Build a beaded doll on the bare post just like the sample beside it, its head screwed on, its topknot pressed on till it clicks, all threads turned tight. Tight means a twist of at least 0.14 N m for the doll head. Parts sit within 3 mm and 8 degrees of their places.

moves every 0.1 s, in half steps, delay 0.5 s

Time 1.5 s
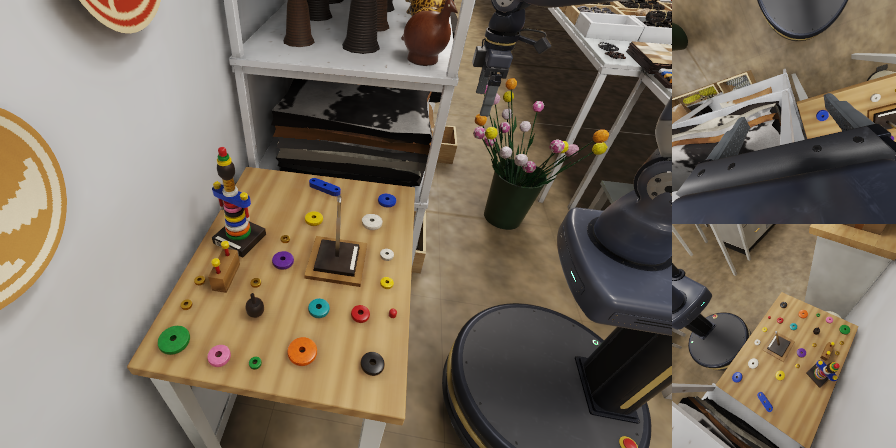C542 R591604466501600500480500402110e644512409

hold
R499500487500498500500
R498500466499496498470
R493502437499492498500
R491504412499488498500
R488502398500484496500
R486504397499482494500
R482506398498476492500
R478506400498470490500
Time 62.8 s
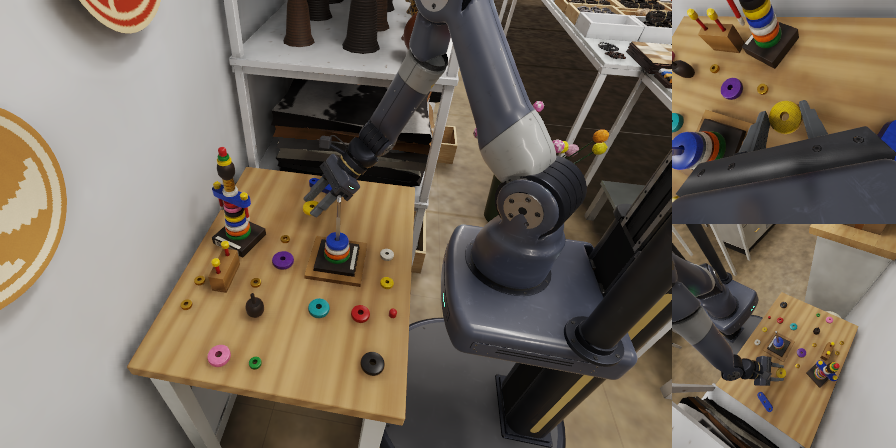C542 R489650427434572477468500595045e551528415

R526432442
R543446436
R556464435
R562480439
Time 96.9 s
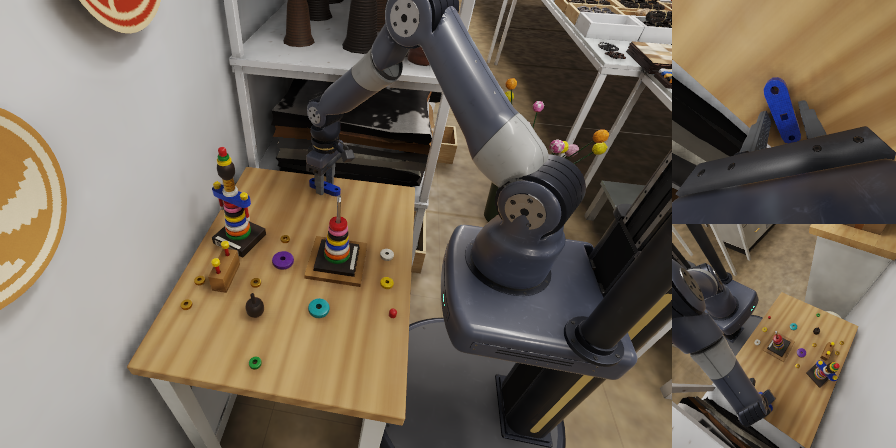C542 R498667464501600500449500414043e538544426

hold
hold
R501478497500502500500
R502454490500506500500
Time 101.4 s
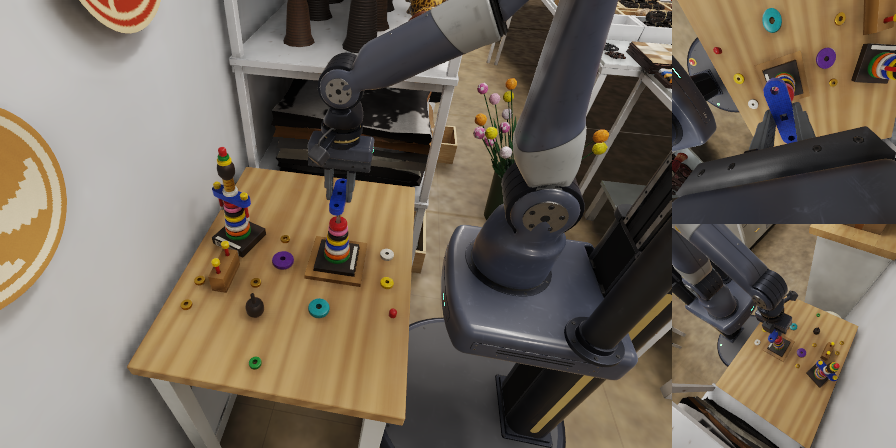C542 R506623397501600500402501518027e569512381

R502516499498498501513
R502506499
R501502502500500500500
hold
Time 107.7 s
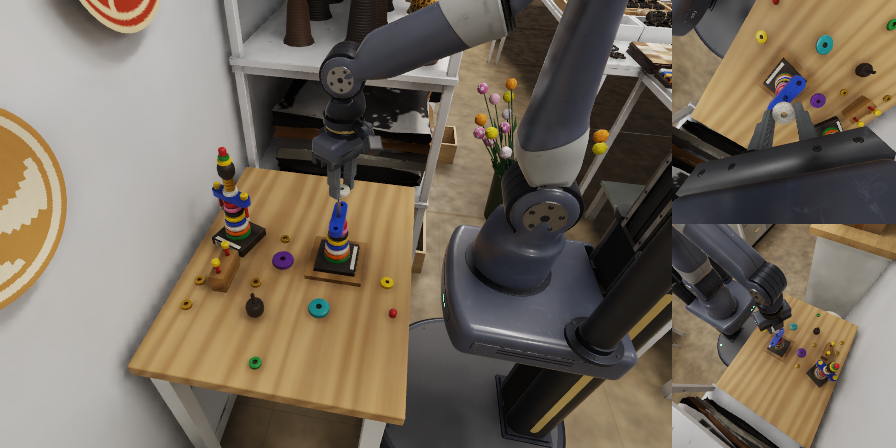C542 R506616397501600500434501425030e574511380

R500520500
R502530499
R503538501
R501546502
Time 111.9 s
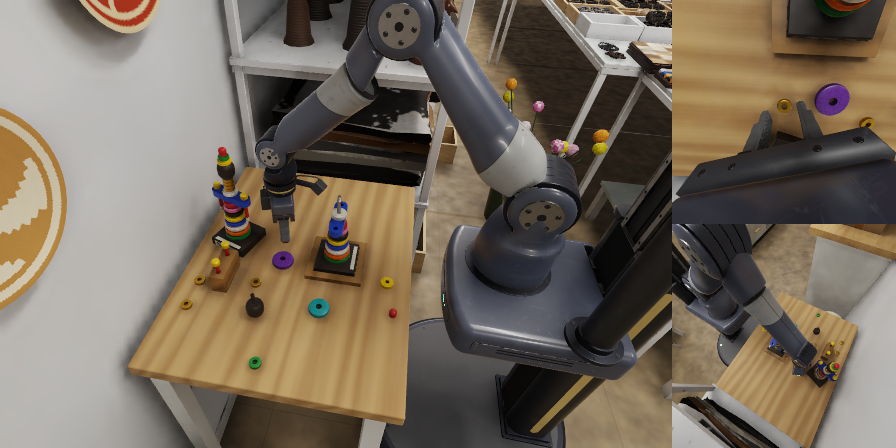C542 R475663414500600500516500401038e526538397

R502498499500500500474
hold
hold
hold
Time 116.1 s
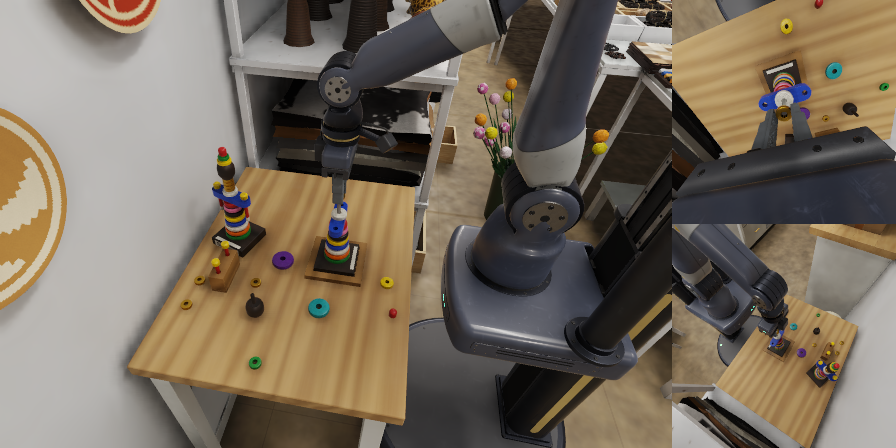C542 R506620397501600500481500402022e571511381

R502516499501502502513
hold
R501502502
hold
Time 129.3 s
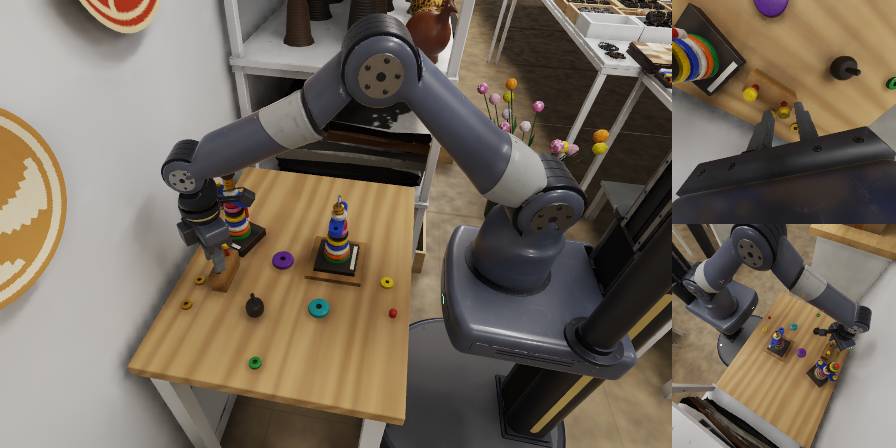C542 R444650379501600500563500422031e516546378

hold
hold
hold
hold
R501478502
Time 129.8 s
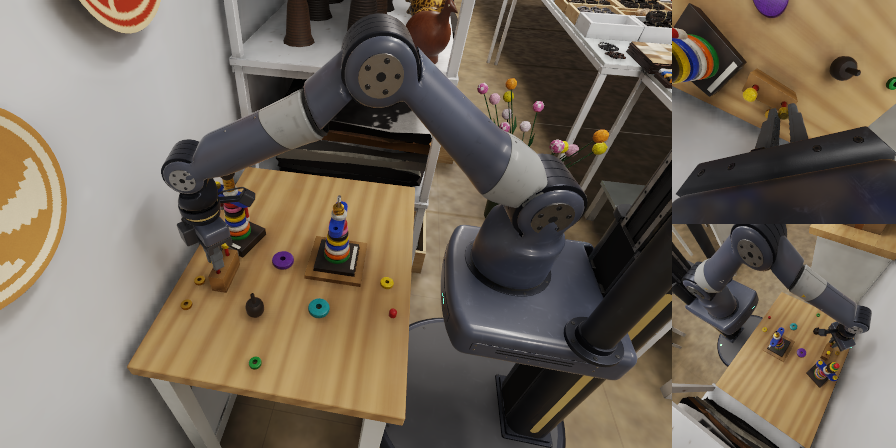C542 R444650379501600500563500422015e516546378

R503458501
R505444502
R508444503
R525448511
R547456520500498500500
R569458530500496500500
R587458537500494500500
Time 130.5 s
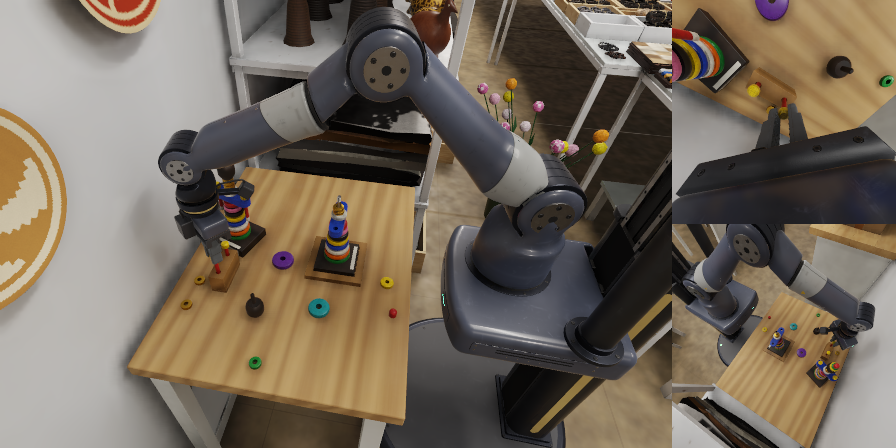C542 R444644379501600500563500422015e517544378

R595460540500494500500
R596462542499494498500
R595462540499494498500
R595460540502494499500
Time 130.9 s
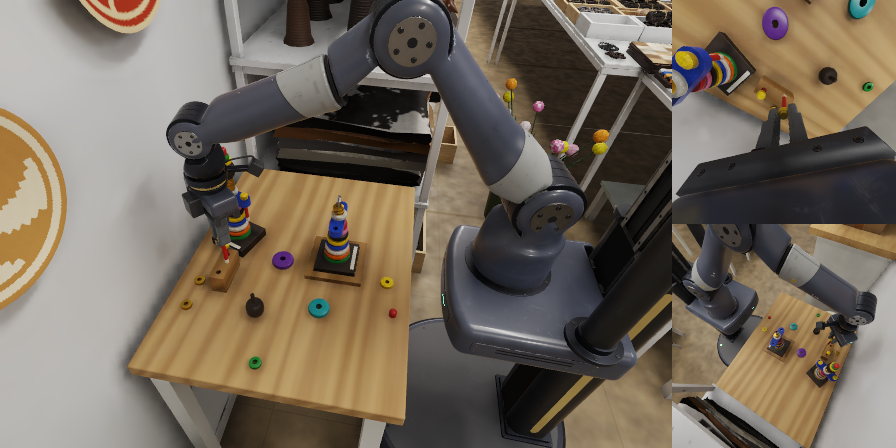C542 R453632383500600500564500423015e528533380

R596462542502494499500
R596464542499494498500
R596468542499492498500
R593472541501490497500
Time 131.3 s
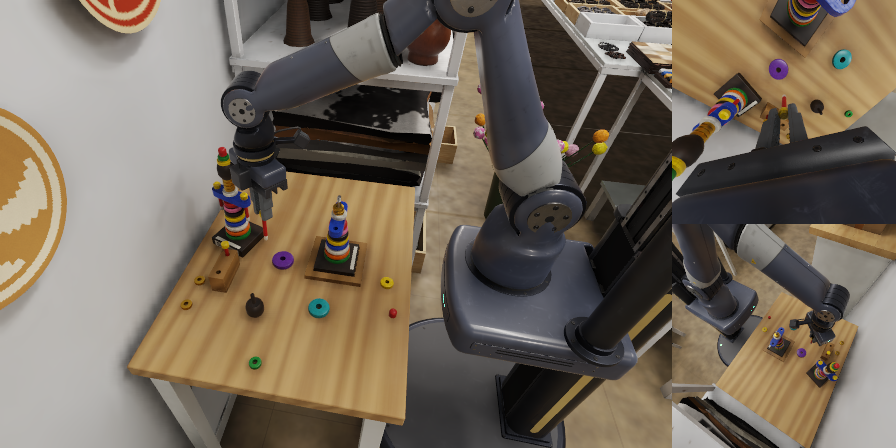C542 R472625391500600500567500426015e541523382

R576482531502490499500
R555490523500492500500
R528496514
hold
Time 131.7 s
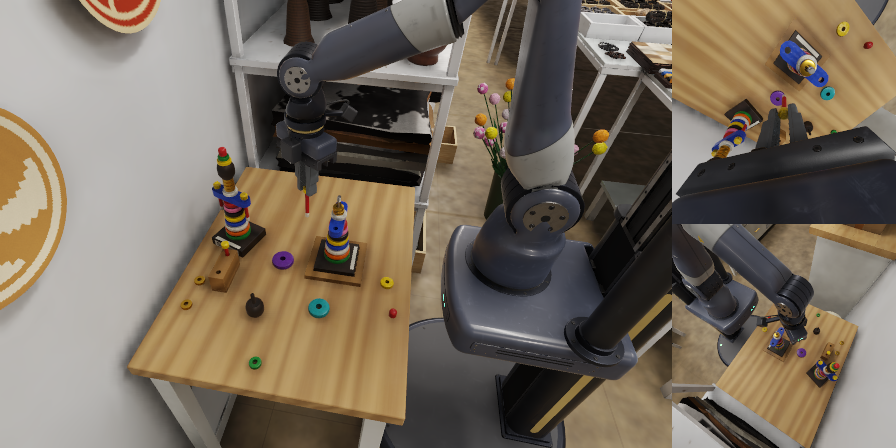C542 R495616401500600499571499430015e565513383

hold
hold
hold
hold
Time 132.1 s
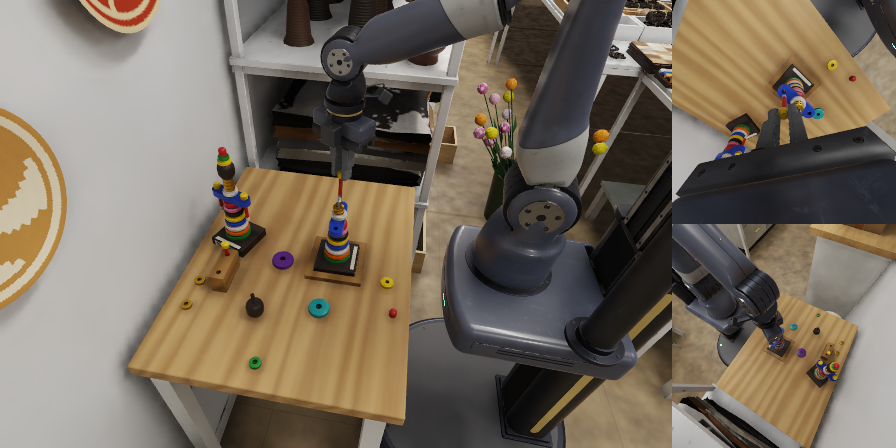C542 R508613406500600499575499434015e575510381

hold
R498500501
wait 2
R503500501
hold
R501504502
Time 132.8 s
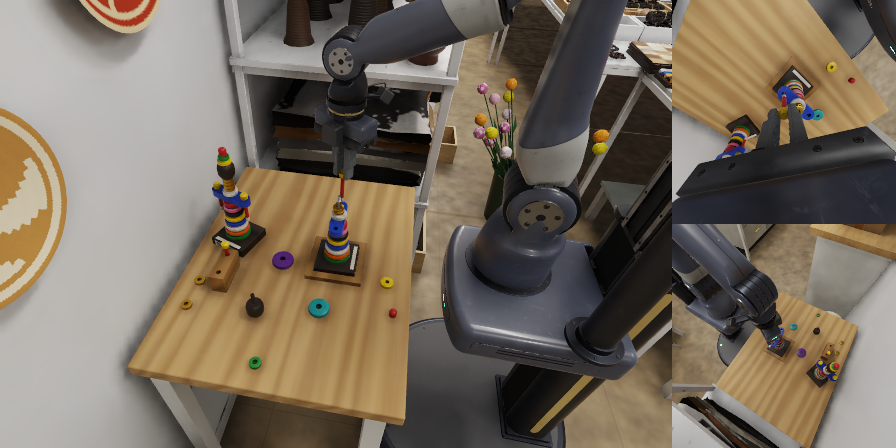C542 R507613406500600500575499434015e575510382

R500512500
R500520500
R501526502
R501534502
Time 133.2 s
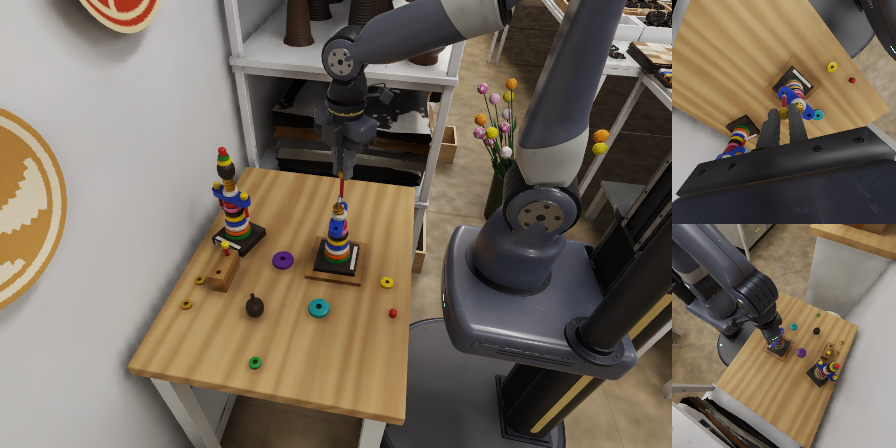C542 R507614406500600500575499434015e575511382

R502546499
R502552499
R500548500
R500536500
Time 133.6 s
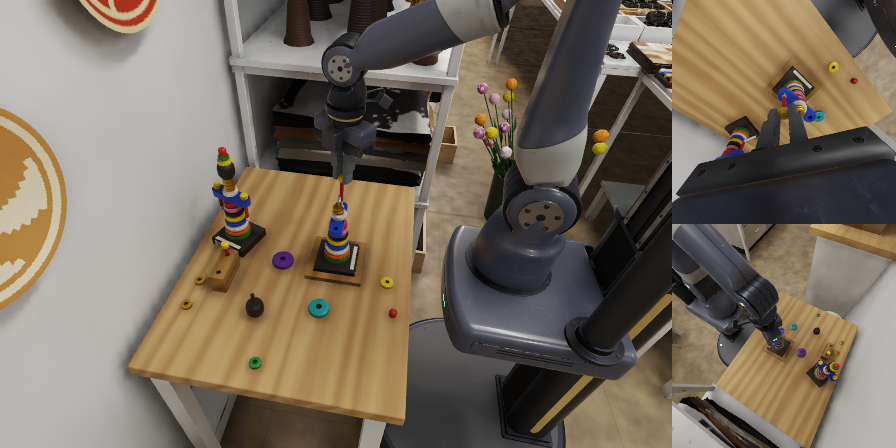C542 R507617406500600500575499434015e573511382

R500524500
R503512501500498500513
R503504501
hold
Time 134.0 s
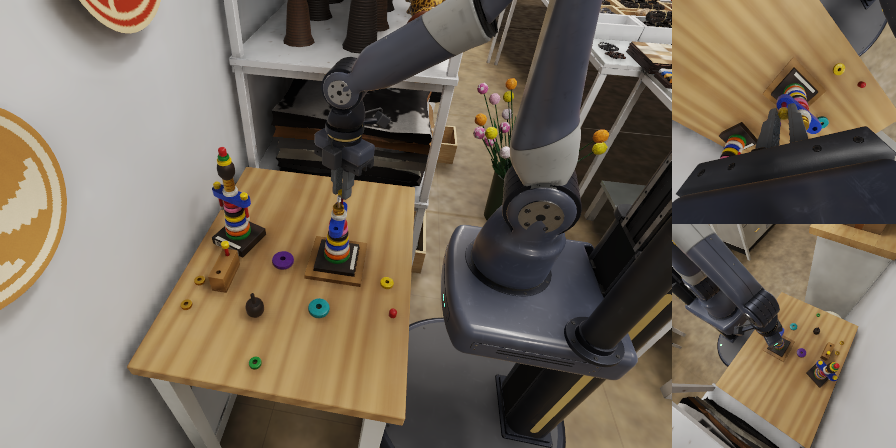C542 R507627406501600499575499434015e568512384

R500500500
hold
hold
hold
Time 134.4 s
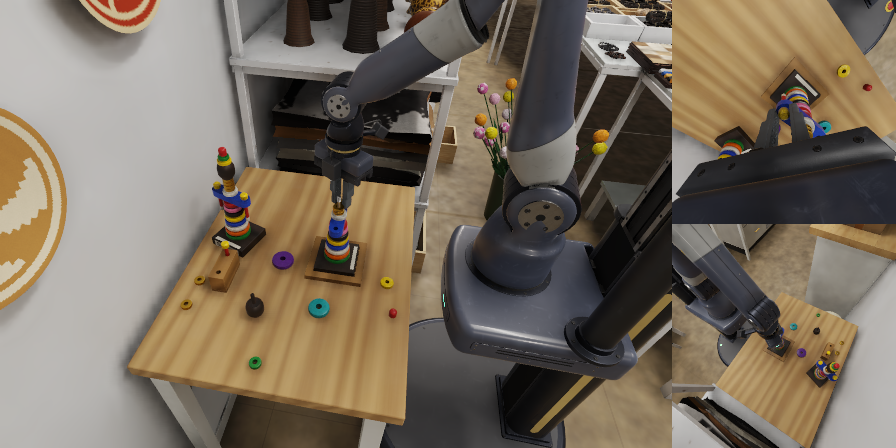C542 R507632406501600500576499434027e563513386

R501476502
R501452502
R502438499
R497434497
R477454488
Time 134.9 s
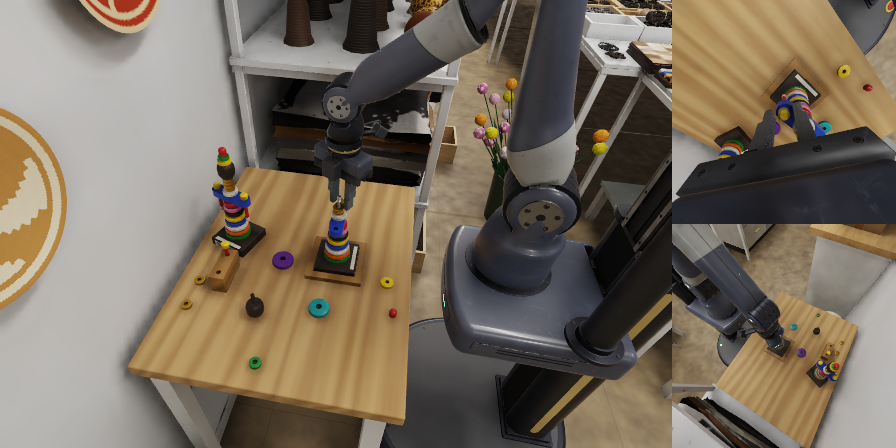C542 R507632406501600500576499434028e563513386

R455482479500502500507
R430504466
R410516457500500500500
R403522452
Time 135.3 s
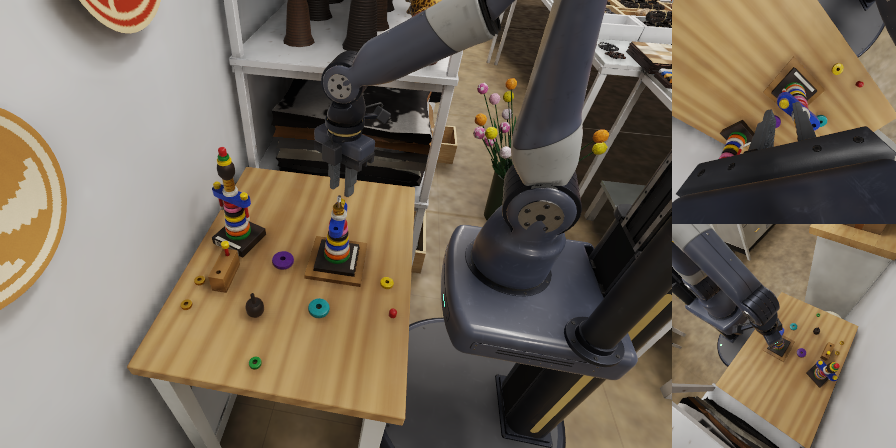C542 R507621406500600500576499434028e569512384

R403524452
R405524455
R404526458
R404534467
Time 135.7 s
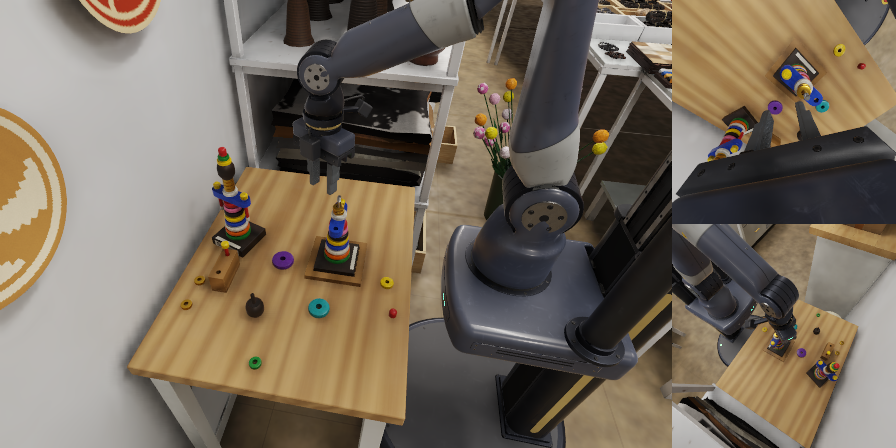C542 R495618400501600500575499434035e565513383

R404542478
R410552501
R421558519
R444552528
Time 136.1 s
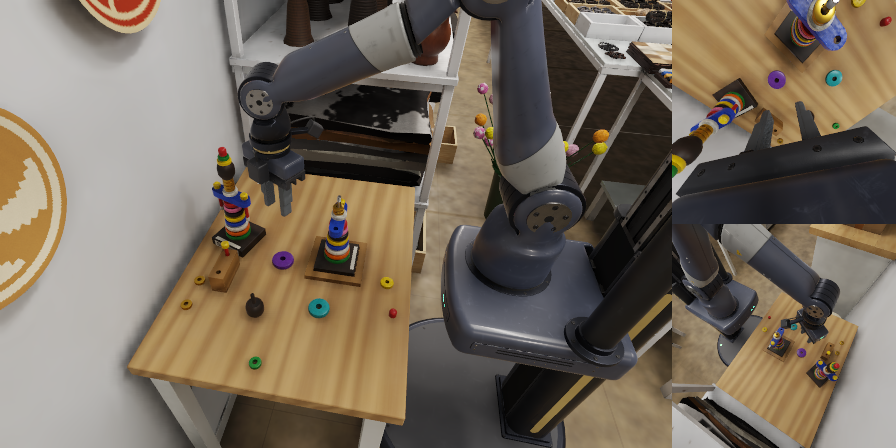C542 R471624389501600500575499434035e543522381

R466538527
R484518518
R497506508
hold
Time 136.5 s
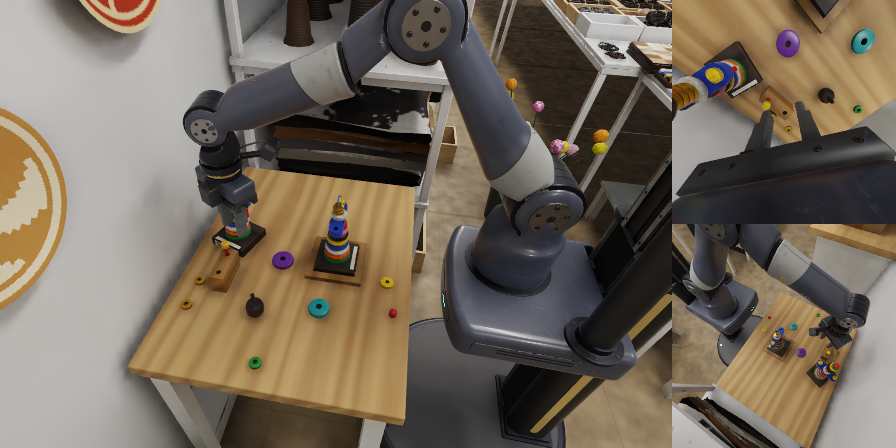C542 R453634387501600500575499434035e528533381

hold
hold
hold
R503496501
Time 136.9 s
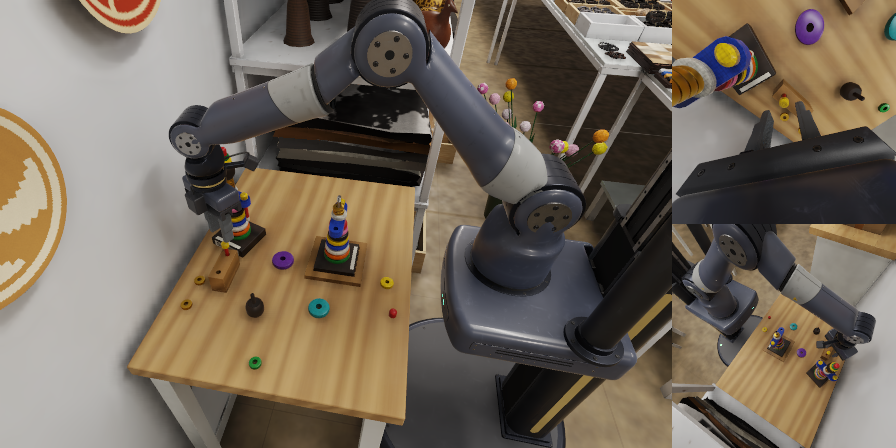C542 R446641391501600500575499434035e520542384

hold
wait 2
R503510501
R503524501500500500496
R502528499
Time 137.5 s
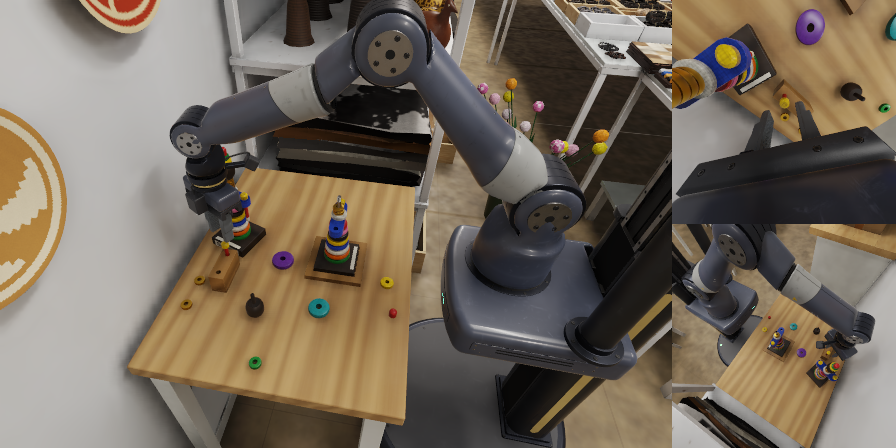C542 R446641392501600500575500434035e520542384

R502526499
R503522501
R503520501
R503512501
hold
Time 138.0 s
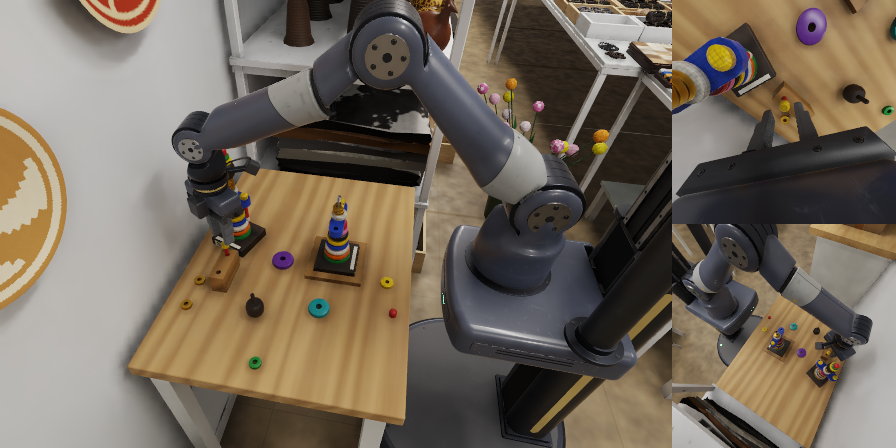C542 R446645392501600500575499434031e518544384

hold
R502496499500500500477
hold
hold
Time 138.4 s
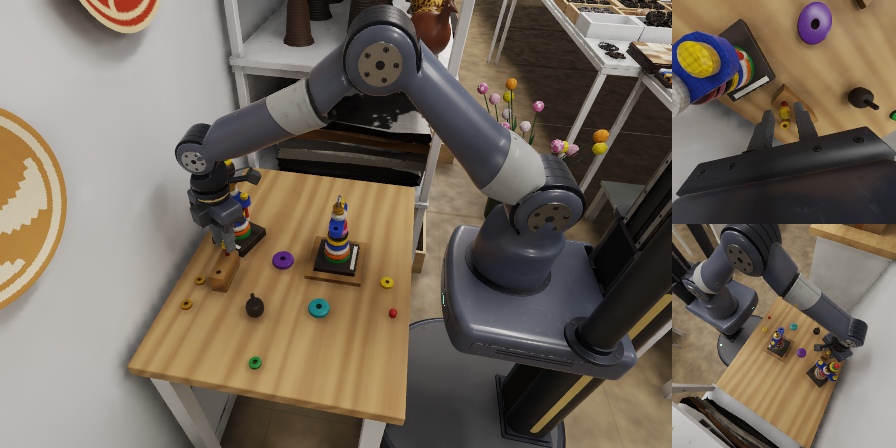C542 R446650392501600500575499434031e517545384

hold
hold
hold
R503480501
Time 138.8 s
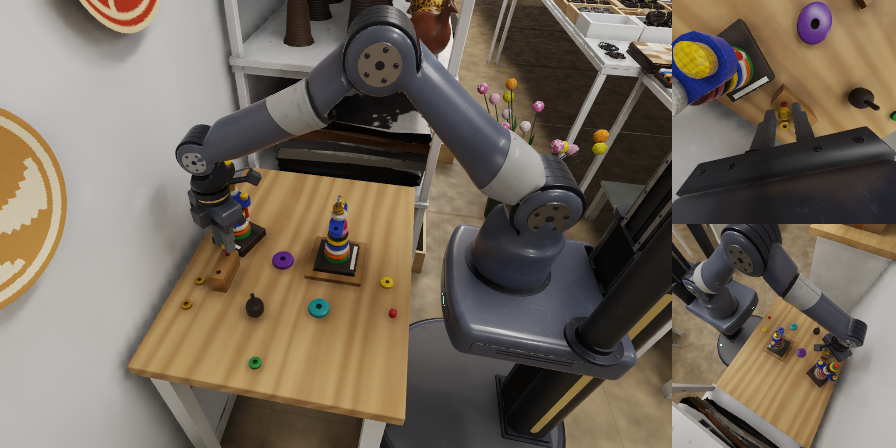C542 R446650391501600500575499434016e517545384

R503460501
R503448501
R502442499
R503428492
R511420486
R535420486
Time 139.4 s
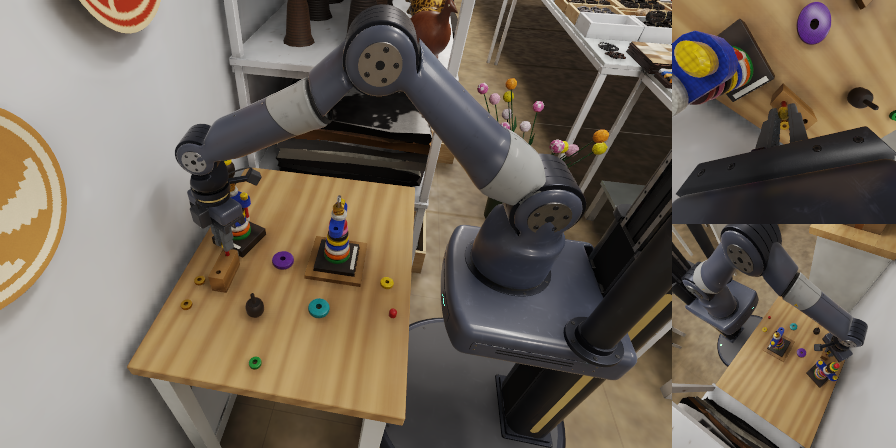C542 R446647391501600500575499434015e518543384

R562426491
R582438496
R592454500
R599468501
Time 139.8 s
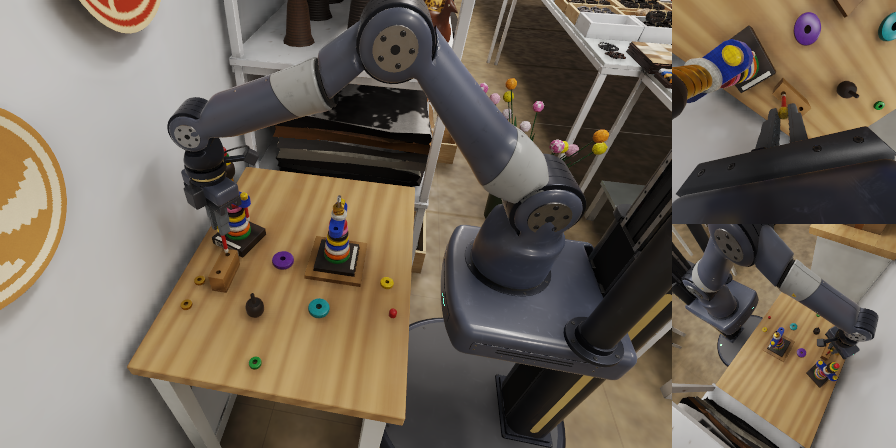C542 R447633390501600500575500434015e524537383

R603474499
R603484499
R603490499
R604496501
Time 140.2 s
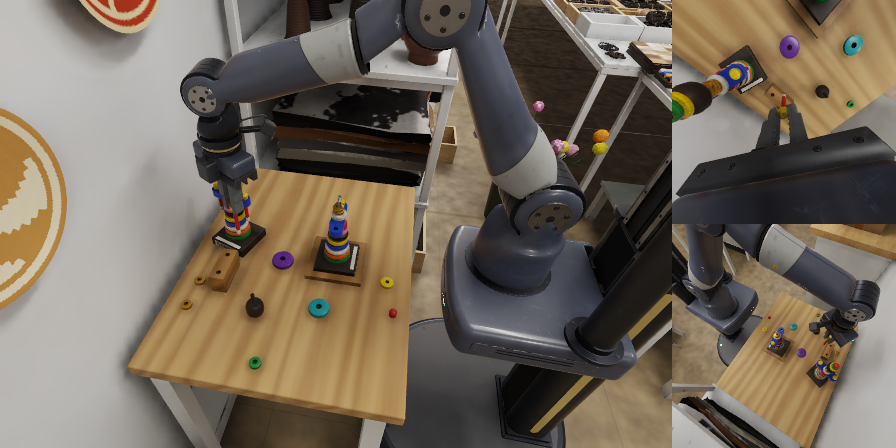C542 R458619388500600500575500434015e536527381

R597498500
R577500500
R555500501
R527500501
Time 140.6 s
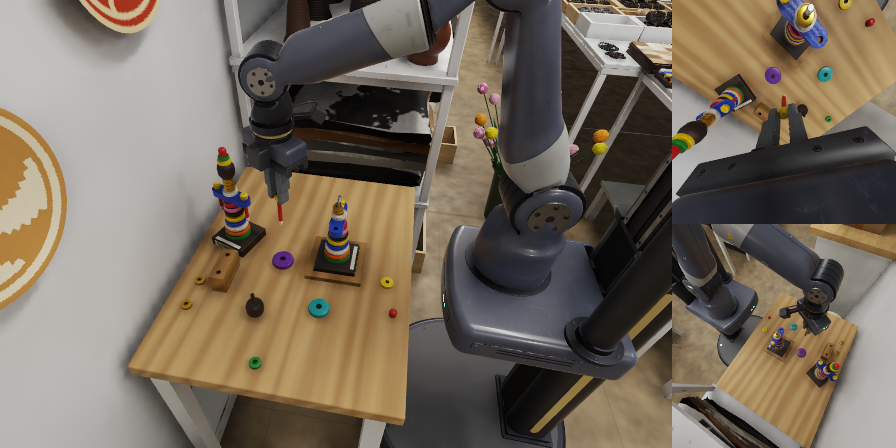C542 R480614388500600500575500434015e555516380

R509500500
hold
hold
hold
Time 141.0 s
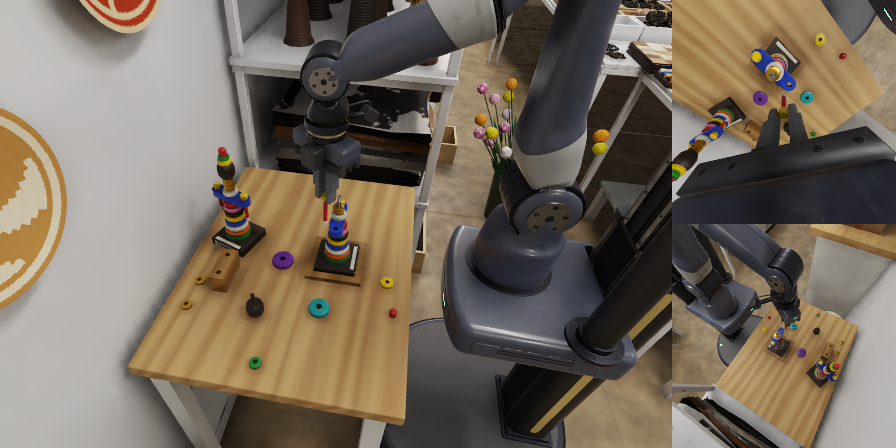C542 R502613388500600500575500434015e574510378

hold
hold
R498500501
hold
hold
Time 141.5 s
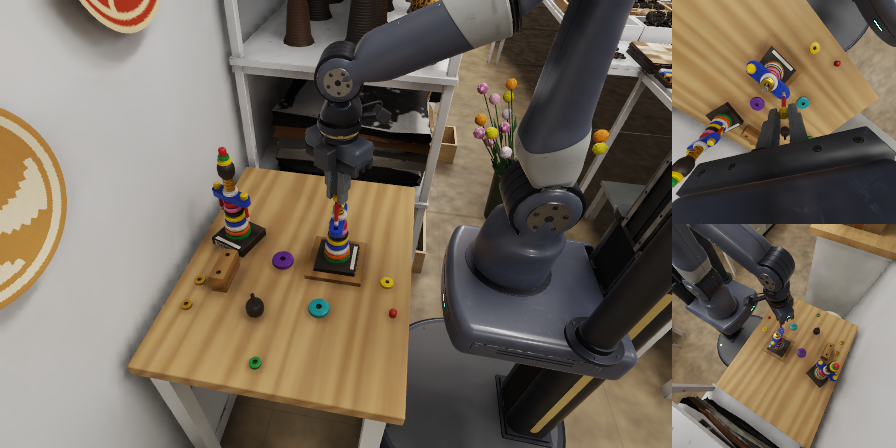C542 R504614388501600500575499434015e575510378

hold
R503508501
R502518499
R500524500
R501528502
R501540502
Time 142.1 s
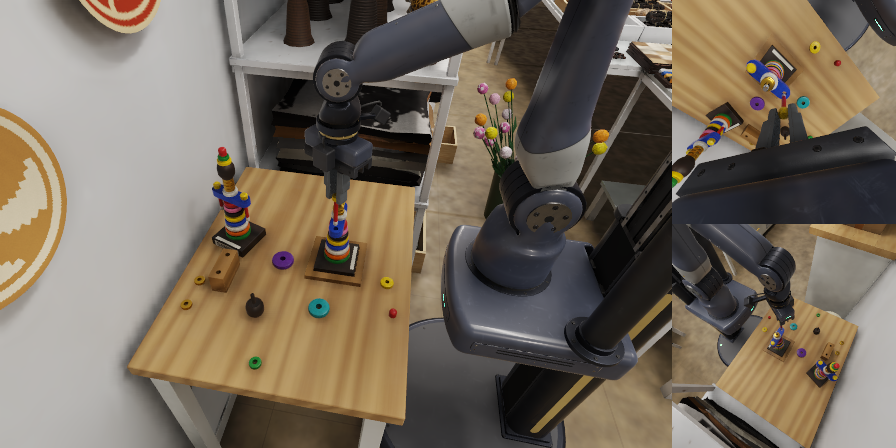C542 R504614388501600500575499434015e575510378

R501550502
R503550501
R501542502
R500530500
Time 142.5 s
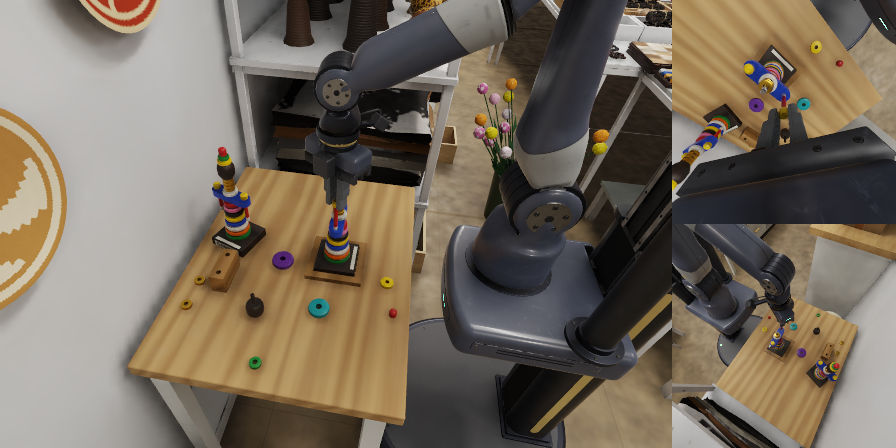C542 R504619388501600500575499434015e572511379

R500518500500500500513
R502508499
hold
hold
